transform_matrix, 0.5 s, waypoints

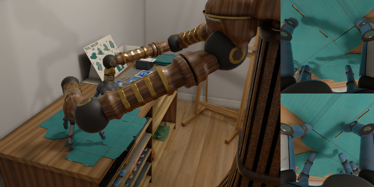R 708 -131 33, 2 21 -98, 4 98 22, 120, tips 0 -70 179, 70 0 179, 0 70 179, -70 0 179. L 715 105 40, 0 -22 -98, 5 98 -22, 195, tips 0 110 179, 110 0 179, 0 -110 179, -110 0 179. Base. Camera 41 1087 803, 32 -84 -43, -94 -35 0
right matrix: -0.999 0.042 0.018 0.708 0.045 0.976 0.215 -0.131 -0.009 0.215 -0.977 0.033; gripper: 0.120; thumb: 0.000 -0.070 0.179; index: 0.070 0.000 0.179; middle: 0.000 0.070 0.179; ring: -0.070 0.000 0.179
left matrix: -0.999 0.052 -0.004 0.715 0.052 0.975 -0.216 0.105 -0.007 -0.216 -0.976 0.040; gripper: 0.195; thumb: 0.000 0.110 0.179; index: 0.110 0.000 0.179; middle: 0.000 -0.110 0.179; ring: -0.110 0.000 0.179
base: 0.000 0.000 0.000

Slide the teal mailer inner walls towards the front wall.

right matrix: -1.000 0.002 -0.001 0.647 0.002 0.974 0.227 -0.127 0.001 0.227 -0.974 0.031; gripper: 0.121; thumb: 0.000 -0.070 0.178
left matrix: -1.000 0.007 0.000 0.647 0.007 0.975 -0.222 0.108 -0.002 -0.222 -0.975 0.039; thumb: 0.000 0.108 0.179
base: 0.000 0.000 0.001
